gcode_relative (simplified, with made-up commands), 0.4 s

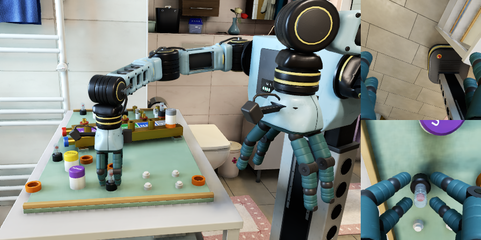R 593 -97 46, 0 0 -100, -43 -90 0, 22, tips 19 -19 131, 19 19 131, -19 19 131, -19 -19 131. L 472 311 207, 0 0 -100, 0 -100 0, 112, tips 19 66 131, 19 -66 131, -19 -66 131, -19 66 131. Base. Camera 839 589 432, -52 -80 -31, -84 53 4

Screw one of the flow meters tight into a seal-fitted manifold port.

T1 G91 G1 X0.3 Y0.0 Z-11.4 A0.0 B0.0 C0.0 S24.2
T1 M100 (thumb) 0.0 -1.1 0.0
